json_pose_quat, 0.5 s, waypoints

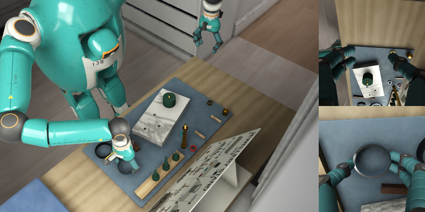R 470 -215 31, 0 0 -100, -100 -1 0, 59, tips 0 -39 145, 12 38 147, -12 37 147. L 399 336 222, 0 0 -100, 100 1 0, 59, tips 0 39 145, 12 -38 146, -12 -38 147. Base. Camera 915 -479 980, -45 45 -77, 73 69 -2
{"right": {"position": [0.470, -0.215, 0.031], "rotation": [0.001, 0.711, -0.703, 0.001], "gripper": 0.059, "thumb": [0.000, -0.039, 0.145], "index": [0.012, 0.038, 0.147], "middle": [-0.012, 0.037, 0.147]}, "left": {"position": [0.399, 0.336, 0.222], "rotation": [0.001, -0.703, -0.711, -0.001], "gripper": 0.059, "thumb": [0.000, 0.039, 0.145], "index": [0.012, -0.038, 0.146], "middle": [-0.012, -0.038, 0.147]}, "base": [0.000, 0.000, 0.000]}

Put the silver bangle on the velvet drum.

{"right": {"position": [0.452, -0.135, 0.084], "gripper": 0.044, "thumb": [0.000, -0.013, 0.139], "index": [0.012, 0.014, 0.142], "middle": [-0.012, 0.015, 0.142]}, "left": {"position": [0.399, 0.337, 0.222], "gripper": 0.060, "thumb": [0.000, 0.038, 0.145], "middle": [-0.012, -0.039, 0.147]}}
